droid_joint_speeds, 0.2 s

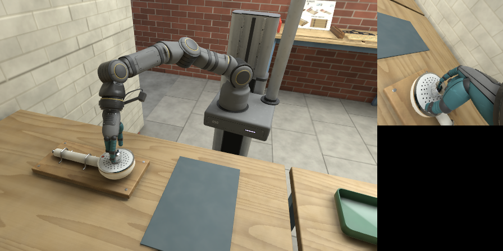R joints 54 63 64 50 -32 59 -38, 620 -210 88, 0 0 -100, 93 36 0, 37, tips 13 8 105, 13 78 105, 6 37 62. Torso joints 494. Base. Camera 972 146 518, -75 -30 -59, -39 92 3

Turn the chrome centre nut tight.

[-0.10, 0.05, -0.03, -0.16, 0.00, 0.05, -0.02, 0.58, 0.000, 0.000, 0.000, -0.001, -0.021, 0.003, 0.000, 0.000, 0.000, 0.000, 0.000, 0.000, 0.00]
